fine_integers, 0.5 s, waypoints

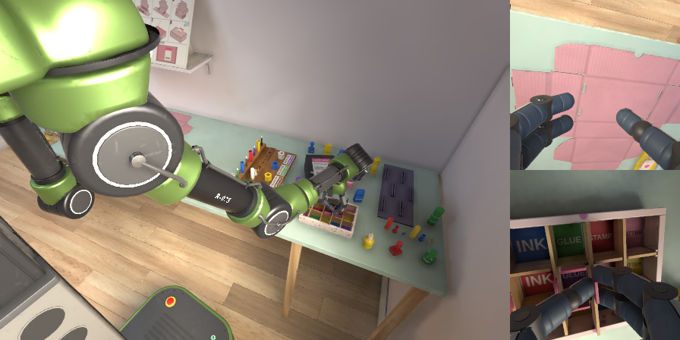R 615 -386 51, 5 -21 -98, 17 -96 22, 0, tips 0 -7 144, 12 6 146, -12 6 145. L 379 429 194, 17 23 -96, -28 94 17, 39, tips 0 29 145, 12 -27 146, -12 -27 146. Base. Camera -44 -506 792, 61 42 -67, 56 -83 -1
61451,-38615,5123,29143,2619,434,0,0,-744,14375,1152,556,14559,-1151,598,14547,37866,42855,19362,-3920,28986,2990,3909,0,2875,14522,1152,-2744,14610,-1151,-2745,14610,0,0,0

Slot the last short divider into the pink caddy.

61340,-38706,4424,29156,2614,413,0,0,1871,12774,1151,-2020,12982,-1152,-1784,13149,37831,42816,19391,-3919,28991,3000,3920,0,2899,14527,1151,-2778,14617,-1151,-2778,14617,-5,-4,-1
